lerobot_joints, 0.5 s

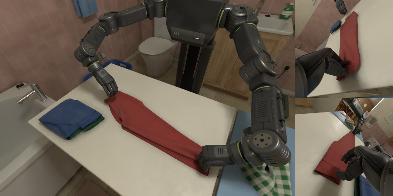R joints 77 40 -81 69 118 -66 -65, 587 -157 58, 1 8 -100, 9 99 8, 34, tips 13 16 104, 18 62 105, 4 63 105, -11 63 103, -23 65 91. L joints 70 34 -58 27 107 -78 -86, 640 328 15, 4 -8 -100, -35 93 -9, 0, tips 11 -30 106, 14 -44 106, 4 -42 105, -10 -38 102, -23 -39 92. Torso joints 640. Base. Camera 923 292 540, -57 -41 -71, -57 82 -2
{"right_j1.pos": 76.9, "right_j2.pos": 39.8, "right_j3.pos": -80.9, "right_j4.pos": 69.4, "right_j5.pos": 117.6, "right_j6.pos": -65.5, "right_j7.pos": -65.3, "right_grip.pos": 42, "right_thumb_x.pos": 12.5, "right_thumb_y.pos": 16.4, "right_thumb_z.pos": 104.1, "right_index_x.pos": 17.5, "right_index_y.pos": 62.2, "right_index_z.pos": 104.9, "right_middle_x.pos": 3.7, "right_middle_y.pos": 63.0, "right_middle_z.pos": 105.0, "right_ring_x.pos": -10.8, "right_ring_y.pos": 62.9, "right_ring_z.pos": 102.6, "right_little_x.pos": -23.4, "right_little_y.pos": 64.5, "right_little_z.pos": 91.4, "left_j1.pos": 70.2, "left_j2.pos": 33.8, "left_j3.pos": -57.8, "left_j4.pos": 27.1, "left_j5.pos": 106.7, "left_j6.pos": -78.2, "left_j7.pos": -86.2, "left_grip.pos": 0, "left_thumb_x.pos": 11.3, "left_thumb_y.pos": -30.4, "left_thumb_z.pos": 105.6, "left_index_x.pos": 14.1, "left_index_y.pos": -43.5, "left_index_z.pos": 105.6, "left_middle_x.pos": 3.6, "left_middle_y.pos": -42.4, "left_middle_z.pos": 105.3, "left_ring_x.pos": -10.4, "left_ring_y.pos": -38.1, "left_ring_z.pos": 102.1, "left_little_x.pos": -22.8, "left_little_y.pos": -39.4, "left_little_z.pos": 92.1, "t1.pos": 639.9, "forward.pos": 0.0, "left.pos": 0.0, "turn_left.pos": 0.0}

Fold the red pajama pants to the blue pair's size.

{"right_j1.pos": 77.0, "right_j2.pos": 40.0, "right_j3.pos": -80.9, "right_j4.pos": 69.7, "right_j5.pos": 117.6, "right_j6.pos": -65.5, "right_j7.pos": -65.2, "right_grip.pos": 42, "right_thumb_x.pos": 12.6, "right_thumb_y.pos": 16.2, "right_thumb_z.pos": 104.1, "right_index_x.pos": 17.5, "right_index_y.pos": 62.2, "right_index_z.pos": 104.8, "right_middle_x.pos": 3.7, "right_middle_y.pos": 63.0, "right_middle_z.pos": 104.9, "right_ring_x.pos": -10.8, "right_ring_y.pos": 63.0, "right_ring_z.pos": 102.5, "right_little_x.pos": -23.3, "right_little_y.pos": 64.7, "right_little_z.pos": 91.4, "left_j1.pos": 69.8, "left_j2.pos": 37.2, "left_j3.pos": -58.0, "left_j4.pos": 35.7, "left_j5.pos": 105.9, "left_j6.pos": -78.2, "left_j7.pos": -79.9, "left_grip.pos": 0, "left_thumb_x.pos": 14.3, "left_thumb_y.pos": -53.3, "left_thumb_z.pos": 96.9, "left_index_x.pos": 15.9, "left_index_y.pos": -30.0, "left_index_z.pos": 100.8, "left_middle_x.pos": 4.2, "left_middle_y.pos": -36.8, "left_middle_z.pos": 102.4, "left_ring_x.pos": -10.4, "left_ring_y.pos": -38.0, "left_ring_z.pos": 102.1, "left_little_x.pos": -22.7, "left_little_y.pos": -39.3, "left_little_z.pos": 92.1, "t1.pos": 639.8, "forward.pos": 0.0, "left.pos": 0.0, "turn_left.pos": 0.0}
